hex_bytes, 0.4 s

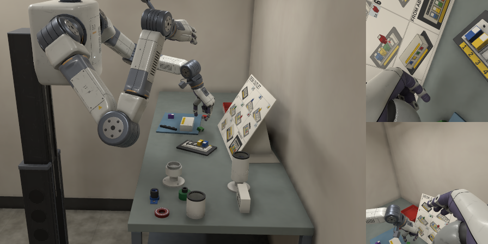R -28 208 1363, -19 63 75, 84 -28 45, 96, tips 15 -12 123, 21 106 124, 4 106 125, -13 107 122, -28 104 102. L 95 602 1730, -15 95 27, -87 -26 42, 22, tips 15 -21 125, 15 -72 126, 6 -43 75, -10 -40 66, -21 -39 60. Base. Camera 700, 1 34 94, 100 -2 0

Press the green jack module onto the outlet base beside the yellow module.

8008008008008008000008008008008008008008008008008008008008008008006F2852919844540ADAC63800800800800800800800800800800800800800800800800800800
